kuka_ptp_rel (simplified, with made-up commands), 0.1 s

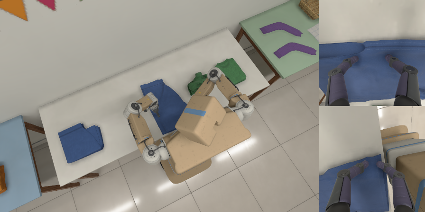R joints 77 9 -123 119 -65 -29 33, 203 -148 31, 0 0 -100, -97 26 0, 19, tips 0 -16 146, 0 19 148. L joints 84 4 -128 78 -46 2 -14, 381 111 19, 0 -9 -100, 100 0 0, 66, tips 0 41 146, 0 -41 146. Torso joints 568. Base. Camera -70 261 1512, 30 -12 -94, -43 -90 -2

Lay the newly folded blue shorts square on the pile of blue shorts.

R: PTP_REL {A1 0.98, A2 0.54, A3 0.81, A4 -0.10, A5 0.08, A6 1.27, A7 -1.31}
R: GRIP(29.5)
R: SET_thumb({thumb_x 0.0, thumb_y -9.1, thumb_z 0.0})
R: SET_index({index_x 0.0, index_y 8.9, index_z -0.4})
L: GRIP(65.7)
L: SET_index({index_x 0.0, index_y 0.6, index_z 1.0})
